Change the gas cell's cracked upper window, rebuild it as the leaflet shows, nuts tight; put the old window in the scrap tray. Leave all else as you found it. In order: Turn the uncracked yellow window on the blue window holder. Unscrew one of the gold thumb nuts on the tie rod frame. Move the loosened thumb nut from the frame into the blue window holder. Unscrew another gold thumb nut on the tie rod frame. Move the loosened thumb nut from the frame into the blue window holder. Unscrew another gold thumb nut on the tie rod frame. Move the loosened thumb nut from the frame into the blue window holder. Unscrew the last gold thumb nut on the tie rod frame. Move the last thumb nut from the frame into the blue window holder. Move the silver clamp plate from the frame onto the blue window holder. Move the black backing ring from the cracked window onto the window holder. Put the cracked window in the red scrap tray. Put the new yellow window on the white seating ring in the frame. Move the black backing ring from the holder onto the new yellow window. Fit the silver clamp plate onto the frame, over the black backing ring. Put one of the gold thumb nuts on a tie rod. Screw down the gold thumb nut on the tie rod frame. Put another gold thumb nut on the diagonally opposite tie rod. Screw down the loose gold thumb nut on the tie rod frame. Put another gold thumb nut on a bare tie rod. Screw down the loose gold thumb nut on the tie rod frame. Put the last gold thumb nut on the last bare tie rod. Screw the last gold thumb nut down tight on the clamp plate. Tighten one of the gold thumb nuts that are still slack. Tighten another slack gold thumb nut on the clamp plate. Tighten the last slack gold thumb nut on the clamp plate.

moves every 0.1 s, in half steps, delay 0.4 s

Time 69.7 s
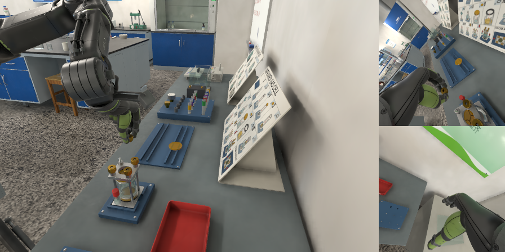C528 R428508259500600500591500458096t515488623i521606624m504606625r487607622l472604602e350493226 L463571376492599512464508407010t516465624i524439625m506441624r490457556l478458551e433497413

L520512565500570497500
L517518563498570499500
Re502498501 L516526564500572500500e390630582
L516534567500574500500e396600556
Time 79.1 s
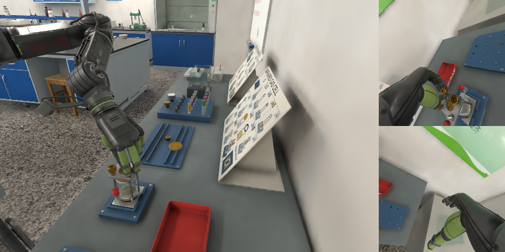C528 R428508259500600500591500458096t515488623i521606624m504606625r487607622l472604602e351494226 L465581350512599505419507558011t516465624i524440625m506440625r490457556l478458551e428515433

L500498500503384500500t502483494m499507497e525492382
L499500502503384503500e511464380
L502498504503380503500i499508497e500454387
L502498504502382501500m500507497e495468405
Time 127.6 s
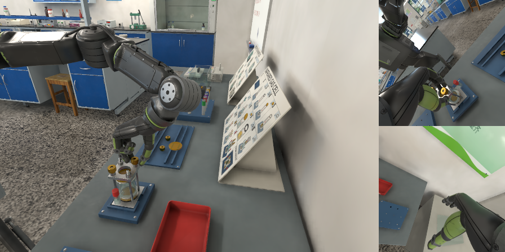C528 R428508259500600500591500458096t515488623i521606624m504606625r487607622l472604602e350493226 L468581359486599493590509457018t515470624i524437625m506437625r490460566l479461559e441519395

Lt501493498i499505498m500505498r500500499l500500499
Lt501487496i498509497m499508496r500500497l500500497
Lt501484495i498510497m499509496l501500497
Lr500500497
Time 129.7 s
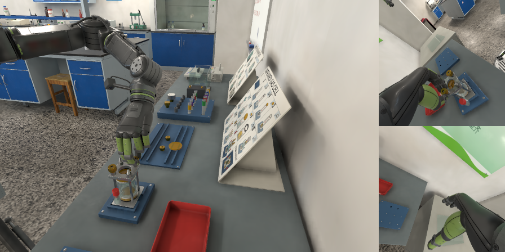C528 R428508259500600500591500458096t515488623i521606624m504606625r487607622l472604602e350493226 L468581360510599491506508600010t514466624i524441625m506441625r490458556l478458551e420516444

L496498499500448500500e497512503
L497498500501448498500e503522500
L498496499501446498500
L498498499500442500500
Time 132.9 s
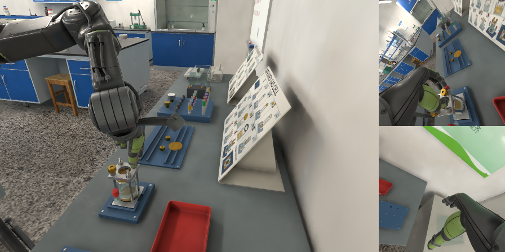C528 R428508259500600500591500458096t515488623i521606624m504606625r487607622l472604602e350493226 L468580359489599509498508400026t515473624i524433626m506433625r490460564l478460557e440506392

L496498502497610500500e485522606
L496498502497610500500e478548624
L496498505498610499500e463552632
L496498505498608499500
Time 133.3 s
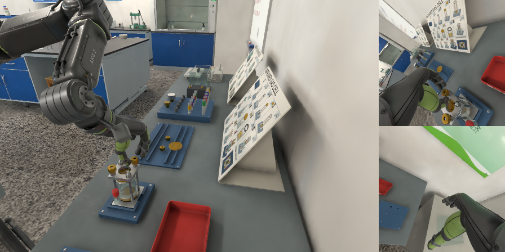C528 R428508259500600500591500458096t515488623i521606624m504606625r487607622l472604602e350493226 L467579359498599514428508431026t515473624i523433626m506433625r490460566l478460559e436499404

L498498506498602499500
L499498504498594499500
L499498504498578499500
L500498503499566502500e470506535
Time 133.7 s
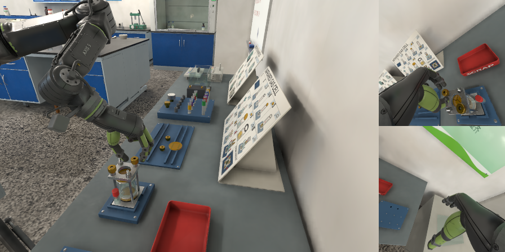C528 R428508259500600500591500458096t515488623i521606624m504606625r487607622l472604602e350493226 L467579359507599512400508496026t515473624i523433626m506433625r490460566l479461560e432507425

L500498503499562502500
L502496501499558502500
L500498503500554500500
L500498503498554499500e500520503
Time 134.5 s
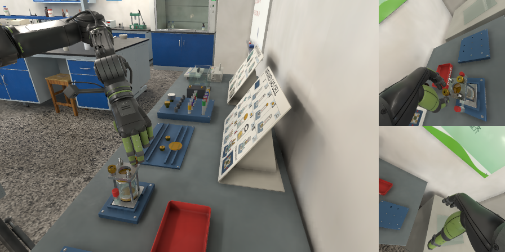C528 R428508259500600500591500458096t515488623i521606624m504606625r487607622l472604602e350493226 L467579360513599497460508591025t515473624i523433626m506433625r490460566l479461560e417515447

L498496499498586499500
L498498499497600500500
L500498497500608500500
L500498497500610500500
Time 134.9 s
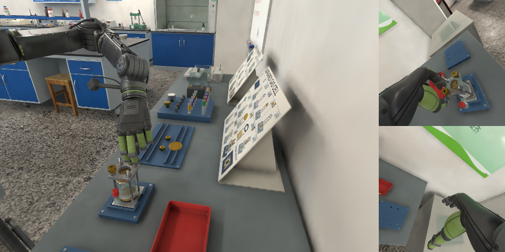C528 R428508259500600500591500458096t515488623i521606624m504606625r487607622l472604602e350493226 L468579360510599491506508599025t515473624i523433626m506433625r490460566l479461560e421522443

L500500497501612498500e554502380
L500500497501612498500
L500500497503606497500e533490386
L498502499503598497500e521484399
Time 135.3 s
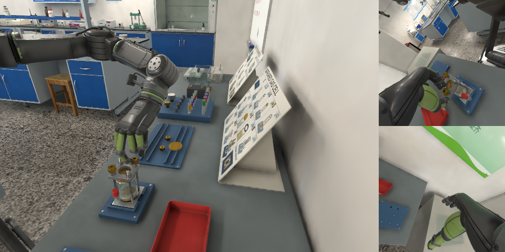C528 R428508259500600500591500458096t515488623i521606624m504606625r487607622l472604602e350493226 L468579360501599485572510568025t515473624i523433626m506433625r490460566l479461560e433525425

L498500499503588497500t500496501i500506500m500505500e512466413
L500500500504564498500e504462435
L500498503504538498500t500496500i500506500m500505500
L500498503503518497500t500494500i500506500m500506500
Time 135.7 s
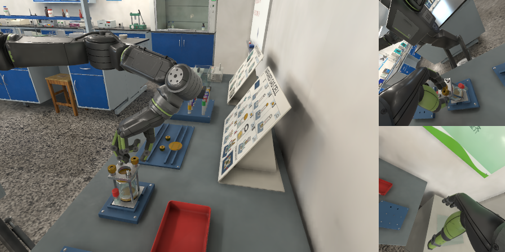C528 R428508259500600500591500458096t515488623i521606624m504606625r487607622l472604602e350493226 L468580359491599486599510503025t515473624i523433626m506433625r490460566l479461560e440525407

Lt500494500i500501500m500505500
Lt500497500i500500499m500504500
Lt501494498i499506498m500503498l500500499
L499498502500496500500t502489496i499509498m499506497r500500497l500500497
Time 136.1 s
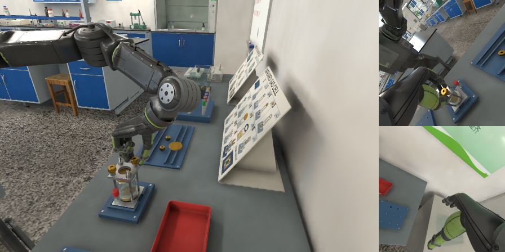C528 R428508259501600500591500458096t515488623i521606624m504606625r487607622l472604602e350493226 L468580359486599493590510457017t515470625i523438626m506438625r490460566l479461560e441519395

L497498503500474500500t502488496i499509498e501502508
L497498503500446500500m499506497r500500497l501500497
L498498506501418498500m500506497r500500497l501499497e494500556
L496498505501396498500t502488496i498508497r500500497
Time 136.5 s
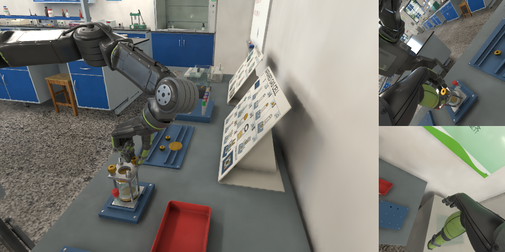C528 R428508259500600500591500458096t515488623i521606624m504606625r487607622l472604602e350493226 L468580359487599494588509454012t515467625i524440626m507440626r490460566l479461559e441519395

L496498505500384500500t503486495i498509497m500507497r500500497l500500498
L496498505497382500500t503484494i498510496r500500497l500500498e462494620
L495496503498382499500l500500498
L495496503500384500500t503485495r500499498l500499498
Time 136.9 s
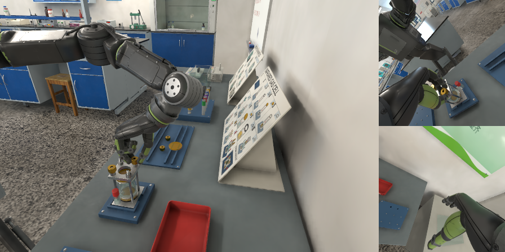C528 R428508259500600500591500458096t515488623i521606624m504606625r487607622l472604602e350493226 L468580359490599490599509490010t514466624i524441626m506441625r490460562l479461556e441519402

L493496502498392499500t504485495m500508496e442492595
L494498500498400499500
L496498499498414499500r499499499l500499499
L496496499498430499500
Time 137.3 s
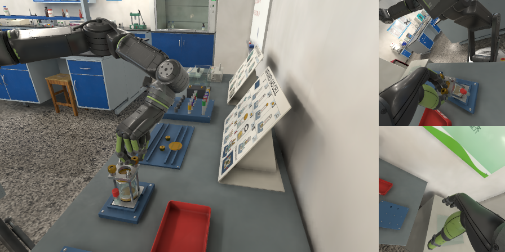C528 R428508259500600500591500458096t515488623i521606624m504606625r487607622l472604602e350494227 L468580360503599487564508577010t514466624i525441625m506441625r491460558l479460553e429518432

L494496500498442499500
L496496499501448498500m500507497r500498499
L496496499501448498500
L494498498500448500500e496506505
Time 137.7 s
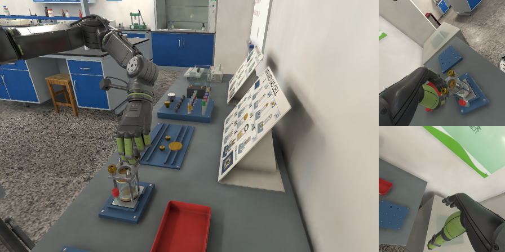C528 R428508259500600500591500458096t515488623i521606624m504606625r487607622l472604602e350493226 L468581360510599492499508600010t514466624i525441625m506442625r490459557l479459551e419516445

L494498498500446500500t503487496m500506498e502520501
L496496499500444500500t504485495m499507497e506522500
L497496497500444500500
L497498497501434498500
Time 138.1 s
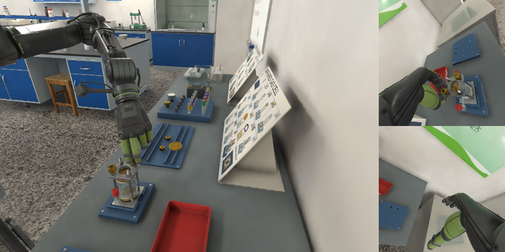C528 R428508259500600500591500458096t515488623i521606624m504606625r487607622l472604602e350493226 L467581360513599497460508591010t515466624i525441625m506441625r490457556l478458551e417515447

L498496496501422498500
L498496496500412500500e552486434
L500498497500398500500
L501496496501388498500e566484380
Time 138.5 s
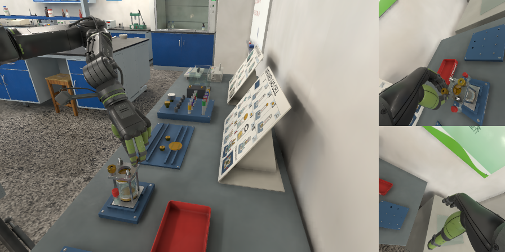C528 R428508259500600500591500458096t515488623i521606624m504606625r487607622l472604602e350493226 L467581360512599502430508571010t515466624i525441625m506442625r490457556l478459551e418518446

L501496496501382498500
L501498496502382501500e545494378
L500498497503382503500e530468380
L500498500503382503500e516454384
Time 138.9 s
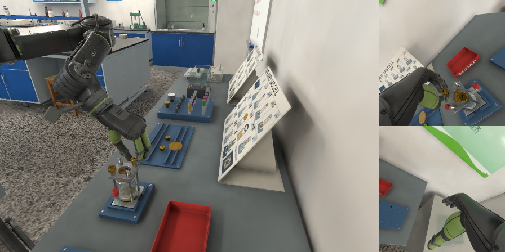C528 R428508259500600500591500458096t515488623i521606624m504606625r487607622l472604602e350493226 L467581360508599510400508503010t515466624i525441625m505443625r490457556l478459551e432515427

L502498501502382501500e506464402
L502496501502388501500e503488423
L500496503502408501500e500494445
L500498503500432500500t502489496i498508497m500504498
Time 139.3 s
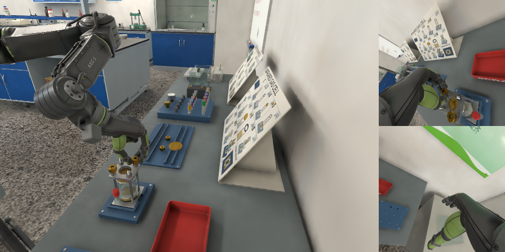C528 R428508259500600500591500458096t515488623i521606624m504606625r487607622l472604602e350493226 L467580359497599513435508425010t515466624i525441625m505443625r490457556l478459551e439510402

L500498503498462499500t501497499i499502499m500501499
L499498502497486500500t500501500i500498500m500499500
L499498502499496502500t501503500i500496500m500497500
Lt501505500i500494500m500494500
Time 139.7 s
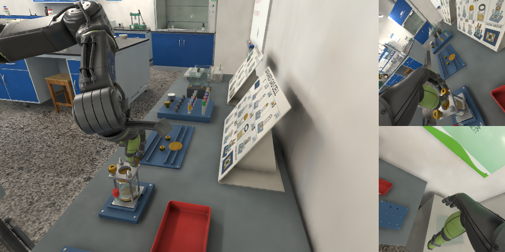C528 R428508259500600500591500458096t515488623i521606624m504606625r487607622l472604602e350493226 L468580359488599509503509400010t515466624i525441625m505443625r490457556l478459551e440508390

Lt501506500i500494500m500492500r500501502l501502503
Lt500503500m501493500r500502506l500502505
L497498500m501497500r500501504l500501504
Li499499500r500503504l500501502
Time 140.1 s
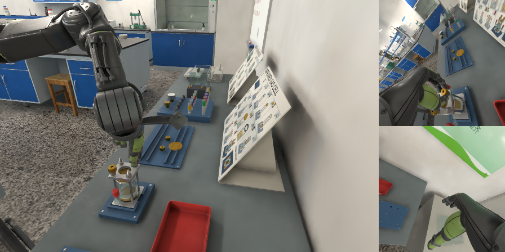C528 R428508259500600500591500458096t515488623i521606624m504606625r487607622l472604602e350493226 L468580359487599507515509401015t514470624i524438625m505440625r490457556l478459551e440509390

L497494500500514500500i499500500r500502504l500500502
L497492500500536500500
L494492500498566499500
L494492500498592499500r500499501l501500502e491464532
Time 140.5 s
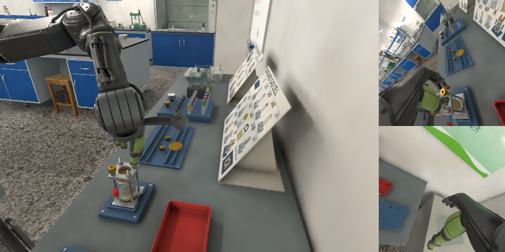C528 R428508259500600500591500458096t515488623i521606624m504606625r487607622l472604602e350493226 L468580359487599507515509401026t515473624i524433625m506433625r490459561l478460555e440509390

L494492500500604500500r500499501e487462542
L494494500500610500500r500499501e486470559
L493498502500610500500l500500501e486492580
L495498503499610502500r500500501e484526610
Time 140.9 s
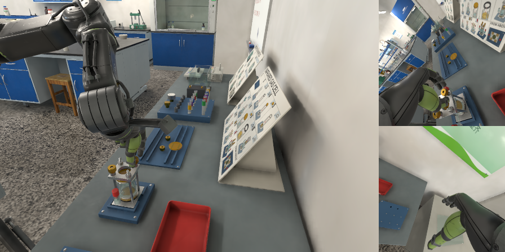C528 R428508259500600500591500458096t515488623i521606624m504606625r487607622l472604602e350493226 L468579359491599511478508403025t515473624i523433625m506433625r490461564l478460557e439503394

L496500502499610502500e476550625
L497498503498608499500l500500501
L498496506498606499500
L498496506498600499500
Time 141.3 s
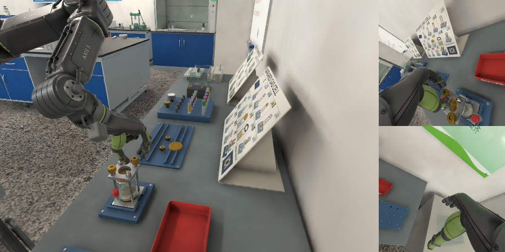C528 R428508259500600500591500458096t515488623i521606624m504606625r487607622l472604602e350493226 L467579359501599514413508451025t515473624i523433625m506433625r490460566l479461559e435502412

L497498503497590500500
L499498504497576500500
L502498504497566500500
L502500504499562502500
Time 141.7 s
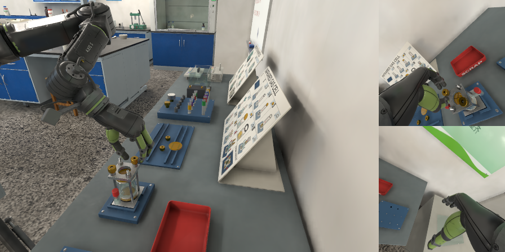C528 R428508259500600500591500458096t515488623i521606624m504606625r487607622l472604602e350493226 L467579360510599509405507529025t515473624i523433625m506433625r490460566l478461560e425510438

L500498503500558500500
L502496501498554499500
L502498501500554500500e504520498
L499498502500554500500
